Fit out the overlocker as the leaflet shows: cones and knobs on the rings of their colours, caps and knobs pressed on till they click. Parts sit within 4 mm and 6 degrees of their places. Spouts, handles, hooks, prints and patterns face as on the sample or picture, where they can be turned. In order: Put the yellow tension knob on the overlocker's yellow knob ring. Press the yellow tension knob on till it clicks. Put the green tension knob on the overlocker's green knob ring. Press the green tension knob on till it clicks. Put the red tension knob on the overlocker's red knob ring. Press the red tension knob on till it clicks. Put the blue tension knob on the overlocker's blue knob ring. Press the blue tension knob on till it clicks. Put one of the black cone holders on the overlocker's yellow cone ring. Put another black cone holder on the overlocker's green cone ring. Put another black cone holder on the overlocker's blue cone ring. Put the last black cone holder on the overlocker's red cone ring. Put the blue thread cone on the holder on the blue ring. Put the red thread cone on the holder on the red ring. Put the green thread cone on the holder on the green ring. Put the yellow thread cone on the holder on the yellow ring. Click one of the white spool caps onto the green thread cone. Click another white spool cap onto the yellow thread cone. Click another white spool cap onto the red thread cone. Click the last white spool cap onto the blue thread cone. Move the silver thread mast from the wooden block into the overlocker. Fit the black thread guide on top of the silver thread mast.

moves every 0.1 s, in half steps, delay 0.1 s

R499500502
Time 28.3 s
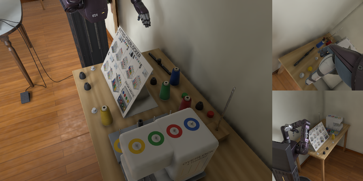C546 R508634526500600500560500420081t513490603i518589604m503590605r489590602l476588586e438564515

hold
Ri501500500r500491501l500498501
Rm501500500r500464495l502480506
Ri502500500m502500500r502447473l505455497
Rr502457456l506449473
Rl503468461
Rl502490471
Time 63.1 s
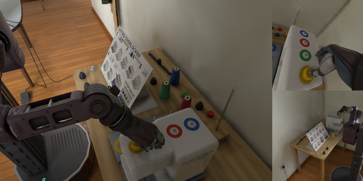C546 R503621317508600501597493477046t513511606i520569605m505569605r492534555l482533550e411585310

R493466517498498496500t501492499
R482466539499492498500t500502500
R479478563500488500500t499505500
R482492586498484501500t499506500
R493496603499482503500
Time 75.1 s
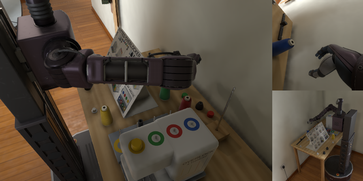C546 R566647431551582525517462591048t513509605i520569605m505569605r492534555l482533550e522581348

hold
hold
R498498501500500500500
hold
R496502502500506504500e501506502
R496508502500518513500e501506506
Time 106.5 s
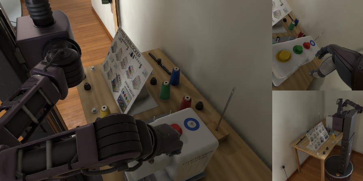C546 R510605303509600497577495564047t512510605i520569605m505568605r492534556l482533550e426580284

R502500504 B494503532
B492503541
B490504549
B488505557
B487505565
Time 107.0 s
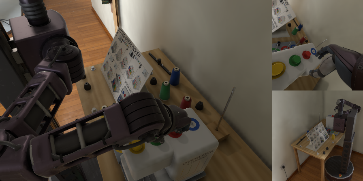C546 R518606318509600498567495574047t512510605i520569605m505568605r492534556l482533550e436580286

B486505571
B486506574
B485506577
B484506579
B484506578
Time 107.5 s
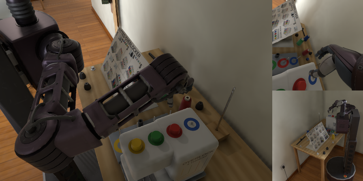C546 R525606349509600501543496590047t512510605i520569605m505568605r492534556l482533550e455580296

B485506577
B486506572
B487505568
B488505561
B489504554
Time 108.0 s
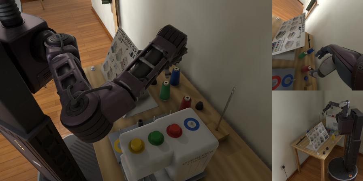C546 R523606383509600503515496599047t512510605i520569605m505568605r492534556l482533550e473580313

B491504546
B493503537
B495502525
B497501515
hold
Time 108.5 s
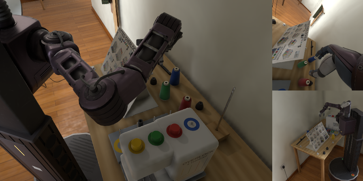C546 R519606396508600504502495600047t512510605i520569605m505568605r492534556l482533550e478580321

hold
hold
hold
R514518497499510497500
R531538493499520497500
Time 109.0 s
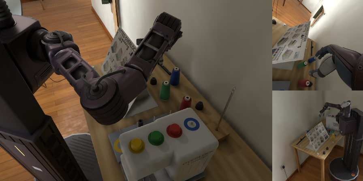C546 R520607396509600504505496600047t512510605i520569605m505568605r492534556l482533550e478580321

R546554488500530496500
R557562486499536493500
R565560488497538492500
R572556492497538492500
R578550499497538492500
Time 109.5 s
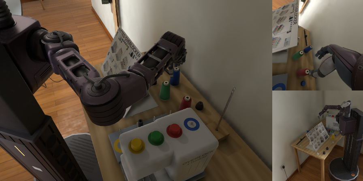C546 R533620393513599500531496595047t512510605i520569605m505568605r492534556l482533550e478580321

R583546503496540494500
R580548504496540494500e543498537
R575554500494540493500e544508539
R566564492492540493500
R555574486491538494500
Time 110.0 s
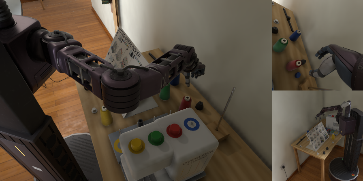C546 R553634392516598491561497579047t512510605i520569605m505568605r492534556l482533550e487579328

R547586480493536495500
R541596478493536495500
R532604479493530497500
R522606483494524498500
R514606486496518499500
